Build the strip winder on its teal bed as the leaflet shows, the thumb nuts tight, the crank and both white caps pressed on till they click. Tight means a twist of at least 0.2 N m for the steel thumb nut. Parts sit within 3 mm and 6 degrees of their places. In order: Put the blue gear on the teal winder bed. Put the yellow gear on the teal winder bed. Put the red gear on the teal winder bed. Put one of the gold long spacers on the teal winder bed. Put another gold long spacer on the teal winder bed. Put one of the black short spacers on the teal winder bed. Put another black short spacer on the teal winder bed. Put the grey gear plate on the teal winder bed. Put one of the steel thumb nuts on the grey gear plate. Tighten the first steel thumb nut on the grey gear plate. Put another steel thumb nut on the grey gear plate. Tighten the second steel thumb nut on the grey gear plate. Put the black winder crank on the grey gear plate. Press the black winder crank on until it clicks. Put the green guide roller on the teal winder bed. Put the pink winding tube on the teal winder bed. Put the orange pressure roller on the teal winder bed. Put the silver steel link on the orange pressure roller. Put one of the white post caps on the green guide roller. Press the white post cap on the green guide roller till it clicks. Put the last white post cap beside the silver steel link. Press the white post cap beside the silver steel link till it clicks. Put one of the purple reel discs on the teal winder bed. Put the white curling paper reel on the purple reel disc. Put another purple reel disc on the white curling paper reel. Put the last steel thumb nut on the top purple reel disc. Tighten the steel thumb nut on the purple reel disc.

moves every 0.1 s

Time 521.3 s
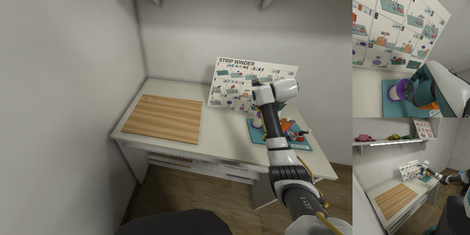C546 R612620375499600500578500562010t516529624i515564626m507544563r490541557l479541552e581607288 E492543

R499499498499557499500r500501499l500501499
R499498498499554500500
R499498498499548500500
R499498498499543499500
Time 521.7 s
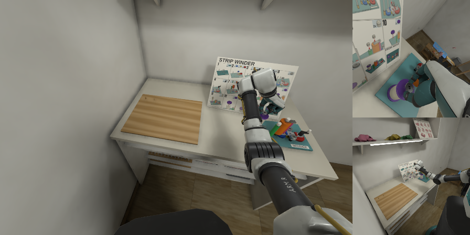C546 R612620375499600500600501491010t516529625i515563626m507545563r490542556l478542551e566598303 E492543

R498498498499530499500
R498498498500514499500
R498498498500503500500
hold
